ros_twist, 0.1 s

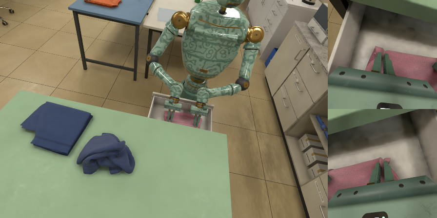R 503 -169 722, 61 -1 -79, -1 -100 1, 11. L 499 9 723, 61 0 -79, -1 -100 -1, 8. Base. Camera 1368 -222 1756, -68 0 -74, -15 98 14

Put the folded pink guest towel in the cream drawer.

right_twist: {linear: {x: 0.069, y: -0.004, z: -0.042}, angular: {x: 0.04, y: 0.09, z: 0.00}}
right_gripper: {position: 0.006}
left_twist: {linear: {x: 0.063, y: 0.012, z: -0.043}, angular: {x: 0.06, y: 0.14, z: 0.09}}
left_gripper: {position: 0.004}
cmd_vel: {linear: {x: 0.000, y: 0.000}, angular: {z: 0.00}}
